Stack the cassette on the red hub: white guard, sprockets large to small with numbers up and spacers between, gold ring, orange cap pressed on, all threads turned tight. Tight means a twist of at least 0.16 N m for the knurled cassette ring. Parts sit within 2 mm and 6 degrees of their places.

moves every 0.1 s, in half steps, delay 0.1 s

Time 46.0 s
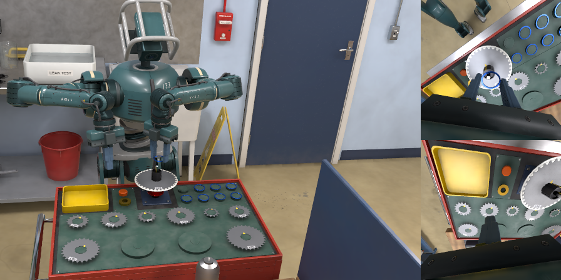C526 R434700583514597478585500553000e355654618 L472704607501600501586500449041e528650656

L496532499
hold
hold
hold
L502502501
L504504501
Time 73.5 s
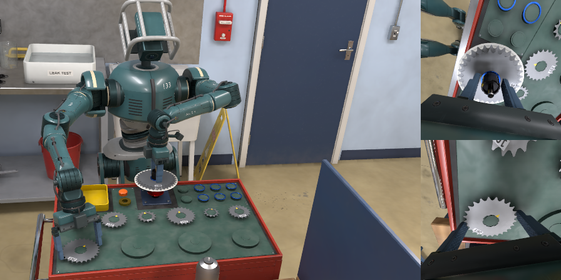C526 R425736524516597480578500563107e387675604 L472718607501600500541500409051e528653655

R500496500
R502486505500498500500 L505494504500494500500
R507470514500496500500e481476503 L516488509500488500500e506496502
R516450530500492500500e467462506 L539482516500482500500e535480521
R525432545500490500500e459456509 L562482523499476502500e556474533
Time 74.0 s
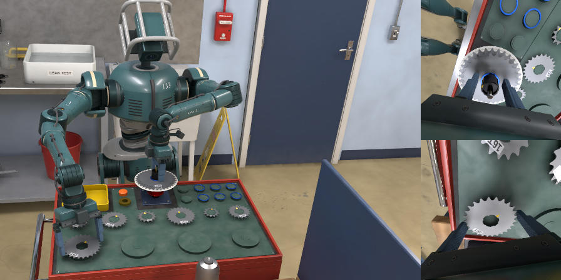C526 R426731527516597480576501565107e383671604 L475716608501600501548500412051e531652657

R533420557500488500500e458456513 L580486531500468500500
R535418562500486500500e464458514 L591492537500466500500
R538422567500484500500e471458514 L595494537500466500500
R541426575502484501500 L599498538500466500500
R545438581502484501500 L599502538500466500500
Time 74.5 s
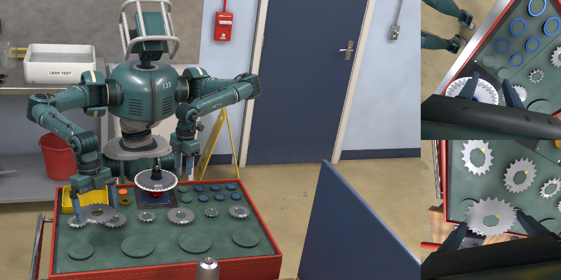C526 R436710544518597482567501574107e374660608 L499714618500600500572500430051e551648671

R550450585503482499500 L597508537501466498500
R550464589501482498500 L593520538503468499500e555508561
R552474595500482500500 L587534535502470501500e548512558
R555484598502482501500 L567550527500476500500
R555492598502482501500e510482502 L545558516500484500500
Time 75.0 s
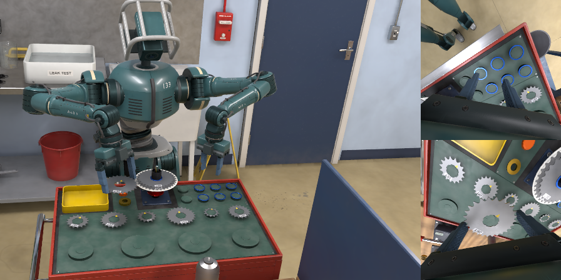C526 R449701568521597486554501584107e371655610 L522721627500600500588500453051e565651687

R554500595502482501500e513482501 L523550507501492498500
R553502597500482500500e520486498 L509536504
R553500597500482500500e528488496 L502518501
R555500598502482501500e532486496 L500506500
R553502593503482499500e536488495
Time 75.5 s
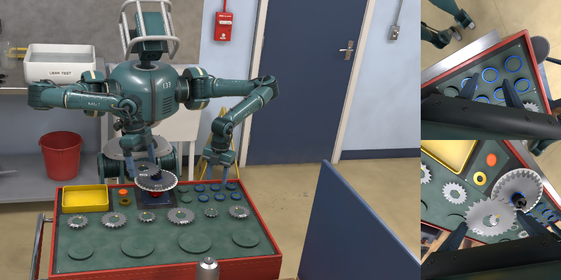C526 R464701594522597489540501592107e377650609 L525729628501600501590500456051e566655687

R546508583501484498500e536490495
R531526556500490500500
R514542525500496500500
R504546506
R500536500
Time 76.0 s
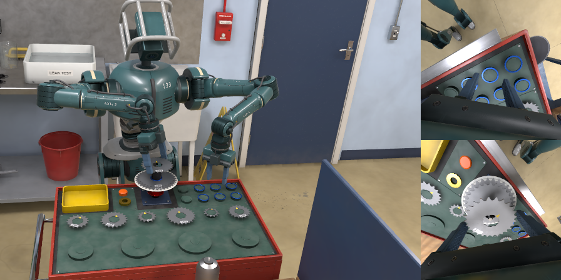C526 R471709606524597491532501595107e383652608 L525729628501600501590500456051e566655687

R498520499
hold
hold
hold
L500516500499500502500
R497500501 L497530501
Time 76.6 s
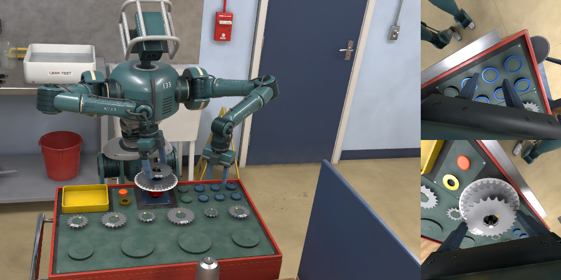C526 R471711606524597491532501595107e383653607 L525729628501600500590500456051e566655687

R497504501 L499534502499498502500
R500504500 L500524500
R501502503 L500514500
R503500503
R502500501
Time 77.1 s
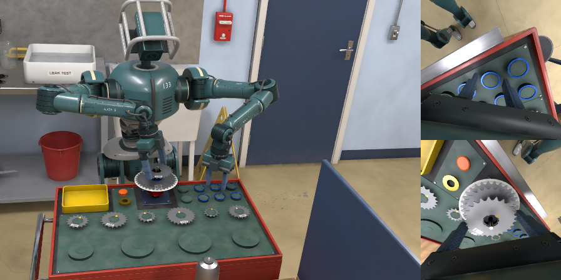C526 R471712606524597491532501595107e383653607 L525736629500600500590500457051e567658686

R501500498
R498500495
R496500494
R496500498
R497500501500500500500
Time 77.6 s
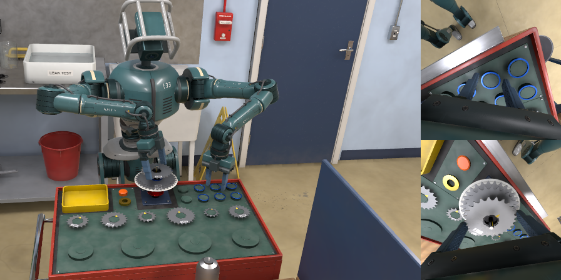C526 R470712606524597492532500595107e382654607 L525736629500600500590500457051e567658686

R500502500
R504502500
R503502499
R500502500
hold
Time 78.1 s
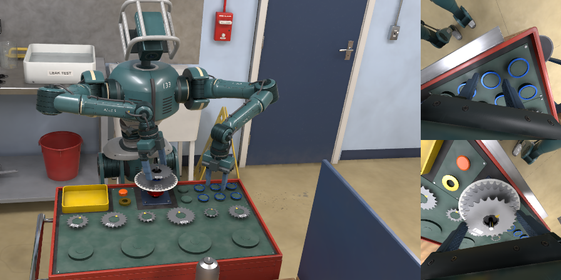C526 R471713606523597492532500595107e383654607 L525735629500600500590500457051e567658686

hold
hold
R500510500 L500500500500500500481
R500520500
R500526500
R500524500500500500510
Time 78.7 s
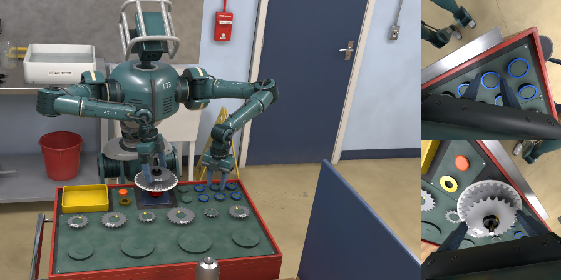C526 R471716606524597492532500595107e383656607 L525735628500600500590500457041e567658686

R500514500
L500498500
L496486498
R497498501 L491468496
R498486499502504501500e498486504 L480444492
